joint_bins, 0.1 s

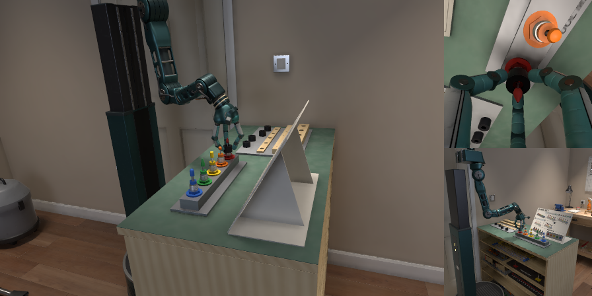R joints 25 5 105 16 -73 156, 440 -136 950, -1 0 -100, -100 1 1, 35, tips 0 -26 152, 22 13 152, -22 13 152. Torso joints 831. Base. Camera 905 -1141 1332, -41 85 -33, 91 42 -7

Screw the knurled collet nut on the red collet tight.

133 134 120 148 107 87 65 128 128 128 128 128 128 127 128 128 128 128 128 128
